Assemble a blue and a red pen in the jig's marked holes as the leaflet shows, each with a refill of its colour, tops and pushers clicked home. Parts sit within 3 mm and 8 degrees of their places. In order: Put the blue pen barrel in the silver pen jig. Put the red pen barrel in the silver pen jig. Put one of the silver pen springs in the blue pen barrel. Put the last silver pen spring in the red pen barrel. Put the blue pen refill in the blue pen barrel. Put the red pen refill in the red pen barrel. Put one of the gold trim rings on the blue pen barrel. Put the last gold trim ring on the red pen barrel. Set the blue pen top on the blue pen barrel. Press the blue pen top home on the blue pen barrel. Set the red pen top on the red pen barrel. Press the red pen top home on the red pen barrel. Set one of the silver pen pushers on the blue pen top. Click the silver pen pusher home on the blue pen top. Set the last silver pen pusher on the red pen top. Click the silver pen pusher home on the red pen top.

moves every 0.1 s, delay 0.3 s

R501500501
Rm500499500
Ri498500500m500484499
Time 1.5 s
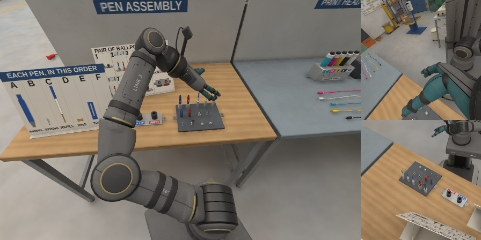C548 R519574355563549560542543420081t513490603i518589604m503590605e462580282

Ri496500500m500463488
Ri496500500m501452468
Ri497500500m502463463
Rm502482471
Rm501495487
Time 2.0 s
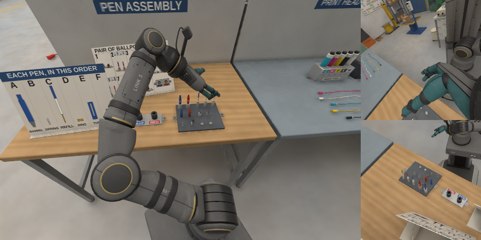C548 R520574355563549560542543420074t513490603i515589604m503564600e462580282

Rm500498494
Rm500500496
hold
R501501502498498501500
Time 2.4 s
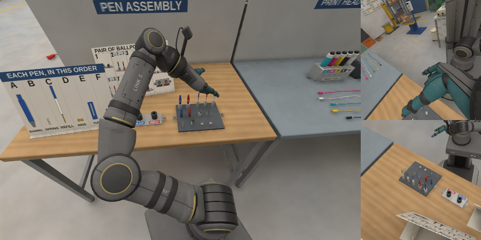C548 R520574355563549560542543420061t513490603i513589604m505537566e462580282

R503503503494495502500
R505505505490490504500
R506508507485486506500
R507511509481480507500
R506515511477475509500
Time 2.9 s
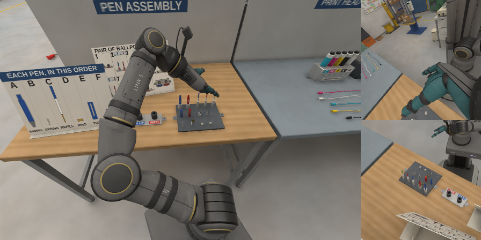C548 R520574355562551560543542420061t513489603i513589604m505537563e462580282

R506518512474469510500
R503522513471464511500
R501525513469458512500
R497528513467452513500e534469496
